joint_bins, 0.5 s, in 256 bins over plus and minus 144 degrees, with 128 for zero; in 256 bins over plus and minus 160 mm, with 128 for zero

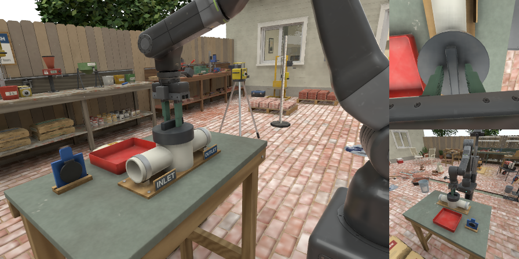R joints -17 36 74 0 71 101, 590 95 153, -1 0 -100, -99 -11 1, 36. Torso joints 446. Base. Camera 71 542 332, 66 -69 -29, -73 -68 -5

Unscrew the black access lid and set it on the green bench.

128 128 128 128 128 128 0 128 128 128 128
